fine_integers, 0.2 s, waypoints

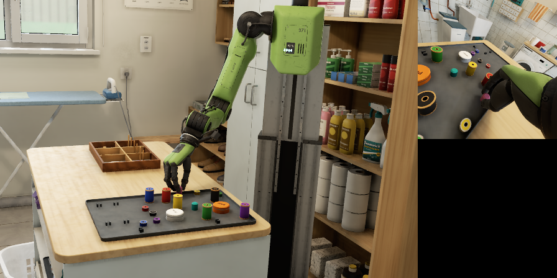R 528 -302 37, 10 10 -99, 84 -55 3, 11, tips 15 33 124, 24 59 126, 6 60 125, -10 40 63. Base. Camera 2012 104 574, -95 -20 -24, -22 97 5
52755,-30175,3710,-27244,-14750,-2144,1136,1464,3339,12437,2419,5931,12598,589,6019,12502,-974,4003,6278,0,0,0

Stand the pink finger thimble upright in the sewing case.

52760,-31879,6670,-27807,-14466,-2408,0,1589,4326,12150,2304,5370,12418,580,5677,12357,-975,4001,6055,-4,0,4
